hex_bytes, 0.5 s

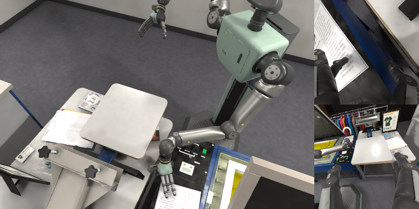R -11 741 1034, -26 45 -85, -94 10 34, 126, tips 0 -75 145, 23 74 147, 0 74 147, -23 74 147. L 50 1170 314, -7 84 -54, -41 47 78, 91, tips 0 55 145, 23 -99 132, 0 -53 147, -23 -99 132. Camera 1926, 2 81 58, 100 -2 0

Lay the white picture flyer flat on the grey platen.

8008048048008008000008008008008008008008008008008008008008368CF7BC77B912C01490800800800800800800800800800800800800
